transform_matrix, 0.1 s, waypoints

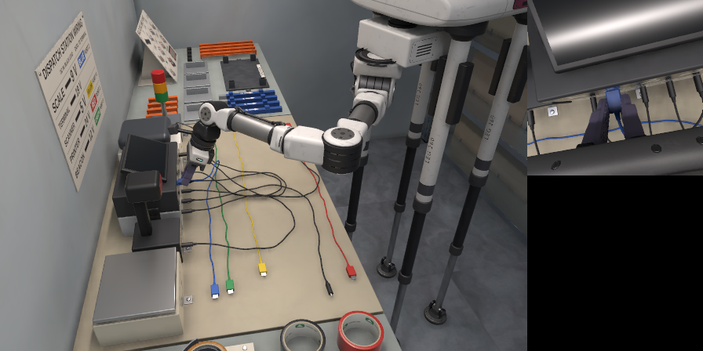R 801 -131 941, 43 -15 -89, -34 -94 0, 18. Base. Camera 1072 865 1649, -38 -72 -57, -88 48 -2
matrix: 0.838 -0.337 0.430 0.801 -0.301 -0.942 -0.150 -0.131 0.456 -0.004 -0.890 0.941; gripper: 0.018
base: 0.000 0.000 0.000

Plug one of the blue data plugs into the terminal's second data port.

matrix: 0.837 -0.345 0.425 0.801 -0.308 -0.939 -0.156 -0.131 0.453 0.000 -0.891 0.941; gripper: 0.000
